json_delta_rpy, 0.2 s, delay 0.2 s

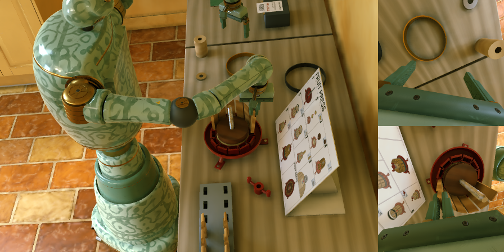R 567 -78 187, -12 5 -99, -99 -7 11, 7. L 496 421 152, 0 0 -100, -79 62 0, 110. Base. Camera 602 -1290 1489, -15 66 -74, 99 7 -13

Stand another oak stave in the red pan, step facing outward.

{"right": {"position": {"x": -0.8, "y": 1.1, "z": -0.6}, "rotation": {"roll": -0.1, "pitch": 0.1, "yaw": -0.2}, "grip": 0.00}}
